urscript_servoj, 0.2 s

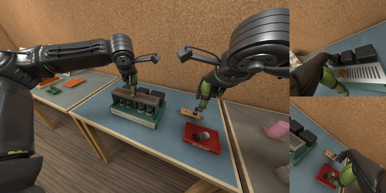R joints 123 36 -85 117 -92 100 -91, 409 -108 229, -1 0 -100, 98 -18 -1, 53, tips 15 13 124, 24 80 125, 7 81 125, -10 41 66, -21 39 59. L joints 121 42 -96 110 79 -91 80, 486 171 195, 1 1 -100, -97 -26 -1, 96, tips 15 12 123, 23 -105 125, 6 -100 126, -10 -40 66, -21 -39 60. Torso joints 325. Camera 107 21 449, 78 19 -60, 24 -97 0
servoj([2.1518, 0.6281, -1.4859, 2.0503, -1.5991, 1.7490, -1.5805]) # right
rq_move(115) # right
set_thumb([0.015, 0.013, 0.124]) # right
set_index([0.024, 0.080, 0.125]) # right
set_middle([0.007, 0.081, 0.125]) # right
set_ring([-0.010, 0.041, 0.066]) # right
set_little([-0.021, 0.039, 0.059]) # right
servoj([2.1147, 0.7405, -1.6759, 1.9227, 1.3852, -1.5912, 1.4044]) # left
rq_move(0) # left
set_thumb([0.015, 0.012, 0.123]) # left
set_index([0.023, -0.105, 0.125]) # left
set_middle([0.006, -0.100, 0.126]) # left
set_ring([-0.010, -0.040, 0.066]) # left
set_little([-0.021, -0.039, 0.060]) # left
set_torso([0.325])

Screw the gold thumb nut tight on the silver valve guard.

set_middle([0.007, 0.082, 0.125]) # right
set_thumb([0.015, 0.013, 0.123]) # left
set_index([0.023, -0.106, 0.124]) # left
set_middle([0.006, -0.106, 0.125]) # left
set_ring([-0.010, -0.040, 0.065]) # left
